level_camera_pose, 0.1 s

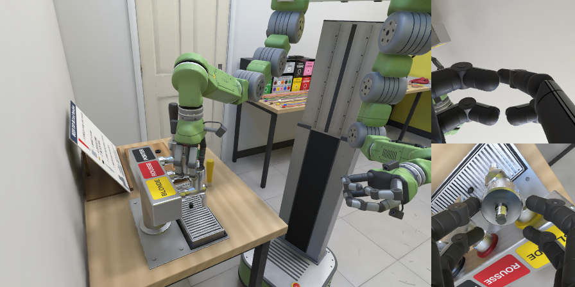R -51 361 564, 1 100 0, -21 0 -98, 45, tips 18 -30 147, 18 31 146, -18 30 146, -18 -30 146. L 297 320 394, -91 16 -39, 32 -35 -88, 0, tips 0 0 147, 18 -11 108, -18 -11 108, -18 11 108. Base. Camera 605, 2 45 89, 100 -4 0
R487590391501600500479500402045t500500500i500500500m500500500r500500500 L574580349409516461532465412000t500500500i500500500m500500500r500500500 B500500500

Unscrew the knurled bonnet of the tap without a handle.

R488590393500600500435500424045t500499500 L574580348409516461532466412000i500499501m500499500r500500501
